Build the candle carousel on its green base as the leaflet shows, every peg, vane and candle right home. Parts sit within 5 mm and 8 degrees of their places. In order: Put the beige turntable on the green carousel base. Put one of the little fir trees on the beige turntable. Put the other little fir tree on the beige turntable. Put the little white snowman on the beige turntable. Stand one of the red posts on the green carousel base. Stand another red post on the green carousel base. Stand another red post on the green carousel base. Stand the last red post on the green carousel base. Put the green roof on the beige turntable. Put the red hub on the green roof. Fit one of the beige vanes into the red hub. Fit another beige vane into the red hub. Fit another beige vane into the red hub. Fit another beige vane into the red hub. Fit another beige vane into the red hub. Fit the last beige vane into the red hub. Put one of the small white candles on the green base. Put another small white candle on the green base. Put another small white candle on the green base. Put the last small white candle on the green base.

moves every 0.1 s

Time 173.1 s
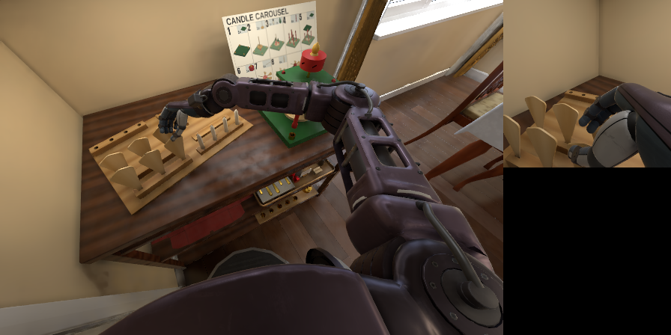C557 R446582334449571451423488563024t513521604i518558605m504558605r489558602l477560592e551555323

R495522501497501497500
R498528499t500504500i500496500m500496500r500494500l500495500
R500527499500500500500
R500521499i500496500m500496500r500494500l500495500
R499511499t500503500i500496500m500496500r500494500l500494500
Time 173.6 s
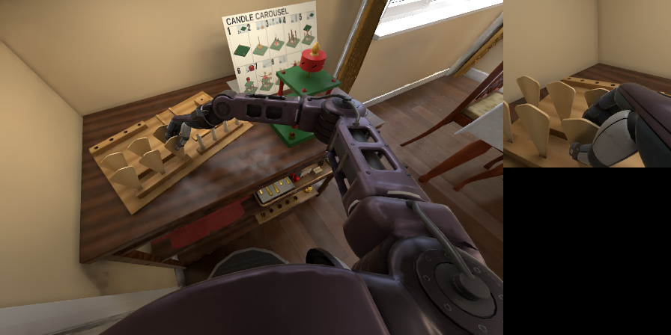C557 R446594334450571450423492564017t513525604i518554605m504554605r489552603l477555592e549562322

Rt500503500i500496500m500496500r500494500l500494500
Ri500496500m500496500r500494499l500494500
Rt500503500i500496500m500495500r500494499l500494500
Rt500503500i500496500m500496500l500494500
R500500498t500504500i500495500m500495500
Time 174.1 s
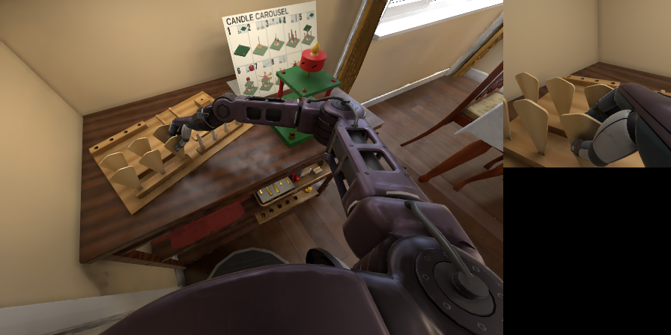C557 R446595334450571450424492564006t513529604i518548605m504548605r489543602l476546592e549563322

Rt500504500i500495500m500495500
R499498499t500504500i500495500m500495500
R499491499t500501500m500499500r500498500
R499483500t500504498i500498498m500500499r500497500l500498500
R499478500t500506498i499498498
